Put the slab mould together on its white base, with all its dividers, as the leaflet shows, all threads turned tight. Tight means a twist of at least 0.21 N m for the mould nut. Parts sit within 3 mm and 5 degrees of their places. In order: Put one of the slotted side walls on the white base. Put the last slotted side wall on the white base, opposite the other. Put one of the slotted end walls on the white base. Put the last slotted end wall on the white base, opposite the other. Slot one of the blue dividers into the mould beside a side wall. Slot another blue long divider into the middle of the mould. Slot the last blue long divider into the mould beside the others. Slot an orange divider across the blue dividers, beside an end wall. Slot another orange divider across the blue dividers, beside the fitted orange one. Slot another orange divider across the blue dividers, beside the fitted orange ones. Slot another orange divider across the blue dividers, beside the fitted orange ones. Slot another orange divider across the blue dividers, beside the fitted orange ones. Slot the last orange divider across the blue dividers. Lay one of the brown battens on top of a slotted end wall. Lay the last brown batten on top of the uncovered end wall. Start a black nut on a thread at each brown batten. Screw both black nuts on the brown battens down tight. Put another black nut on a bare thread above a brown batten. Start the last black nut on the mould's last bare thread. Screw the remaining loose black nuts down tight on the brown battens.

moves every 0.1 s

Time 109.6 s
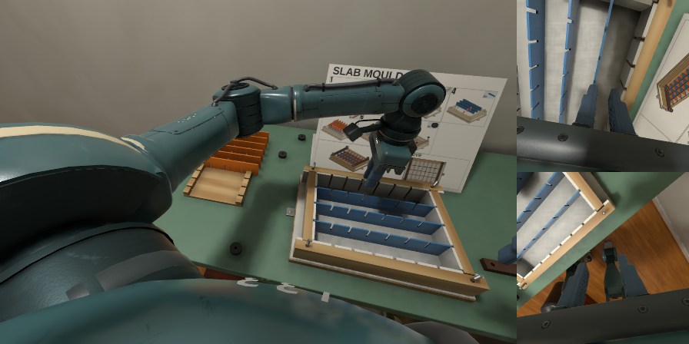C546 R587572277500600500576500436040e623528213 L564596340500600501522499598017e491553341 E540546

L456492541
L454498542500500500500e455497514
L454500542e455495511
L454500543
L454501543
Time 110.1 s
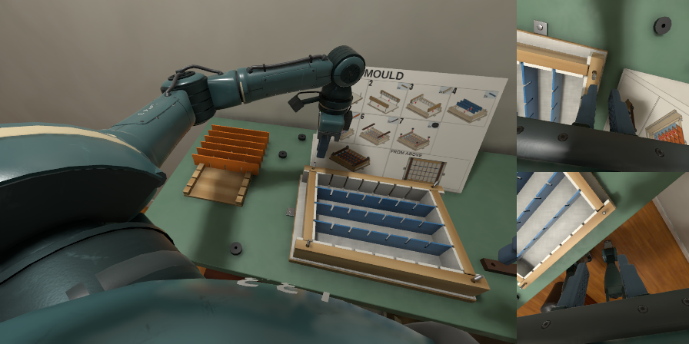C546 R587572277500600500576500436040e623528212 L539594363501600501522499598017e468551348 E540546

L454501543
L453501543
L453500543
L453500543
L454500543e478493498
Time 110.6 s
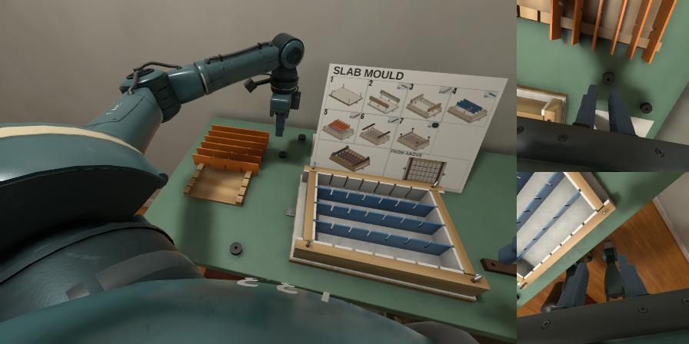C546 R587572277500600500576500436040e623528212 L513595386501600500522500598017e450550348 E540546

L454500543e482492498
L456501541
L458504539
L466509532
L480518519
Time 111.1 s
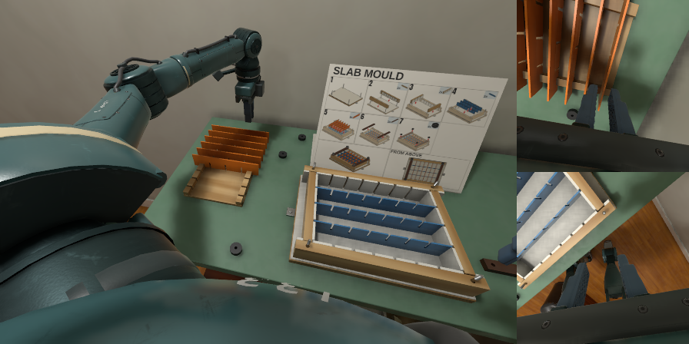C546 R587572277500600500576500436040e623528212 L492597406501600500522500598017e445548347 E540546

L491518508
L498510502
L500502500
hold
hold
L501512500
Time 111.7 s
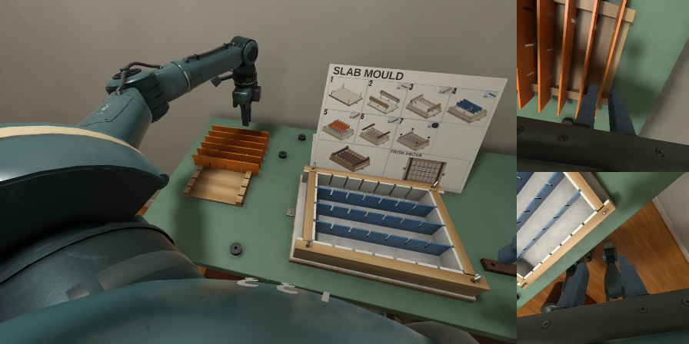C546 R587572277500600500576500436040e623528212 L491601407501600501522499598017e445549347 E540546

L501523500
L500527500
L500522500
L500513500
hold
